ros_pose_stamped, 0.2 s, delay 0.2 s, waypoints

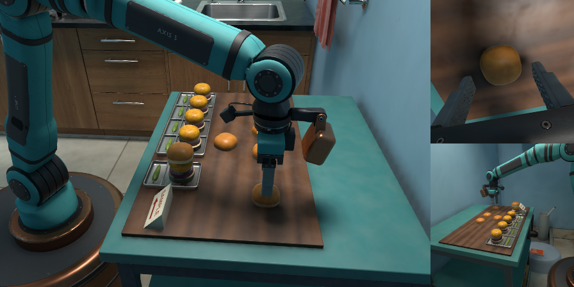R 750 -223 65, 0 0 -100, 1 100 0, 71. Base. Camera 712 -794 518, -10 83 -55, 99 11 -1
pose: {position: {x: 0.7504, y: -0.2232, z: 0.0648}, orientation: {x: 0.005, y: 1.000, z: -0.002, w: 0.001}}
gripper: {position: 0.0712}
base: {forward: 0.0000, left: 0.0000, turn_left: 0.000}

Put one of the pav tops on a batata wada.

pose: {position: {x: 0.7522, y: -0.2240, z: 0.0418}, orientation: {x: 0.004, y: 1.000, z: 0.001, w: 0.001}}
base: {forward: 0.0008, left: -0.0006, turn_left: 0.001}
